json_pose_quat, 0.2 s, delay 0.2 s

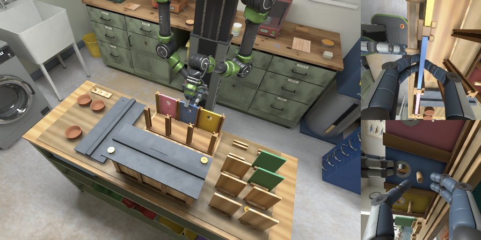R 327 68 90, 100 -1 -3, -4 -34 -94, 39, tips 0 -29 146, 12 28 147, -12 27 147. L 391 69 171, 0 0 -100, 100 0 0, 1, tips 0 10 144, 12 -8 145, -12 -8 145. Base. Camera 1062 286 936, -58 -23 -78, -41 91 4
{"right": {"position": [0.327, 0.068, 0.090], "rotation": [0.395, -0.586, 0.417, -0.572], "gripper": 0.039, "thumb": [0.000, -0.029, 0.146], "index": [0.012, 0.028, 0.147], "middle": [-0.012, 0.027, 0.147]}, "left": {"position": [0.391, 0.069, 0.171], "rotation": [0.003, 0.708, 0.706, 0.000], "gripper": 0.001, "thumb": [0.000, 0.010, 0.144], "index": [0.012, -0.008, 0.145], "middle": [-0.012, -0.008, 0.145]}, "base": [0.000, 0.000, 0.000]}

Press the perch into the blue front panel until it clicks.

{"right": {"position": [0.328, 0.058, 0.065], "rotation": [0.402, -0.580, 0.408, -0.579], "gripper": 0.040}, "left": {"position": [0.391, 0.069, 0.165], "rotation": [0.002, 0.708, 0.707, 0.000], "gripper": 0.000, "thumb": [0.000, -0.018, 0.127], "index": [0.012, 0.012, 0.135], "middle": [-0.012, 0.014, 0.133]}}
